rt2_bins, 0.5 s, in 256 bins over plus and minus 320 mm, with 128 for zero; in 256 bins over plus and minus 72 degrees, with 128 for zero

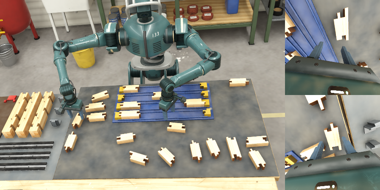R 492 -403 55, 1 0 -100, -16 -99 0, 59. L 510 131 77, -1 -1 -100, 84 -54 0, 59. Base. Camera 1688 226 1332, -72 -14 -68, -8 99 -12

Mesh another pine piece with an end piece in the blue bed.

0 128 128 128 128 128 128 117 144 143 120 129 128 166 118 128 128 128
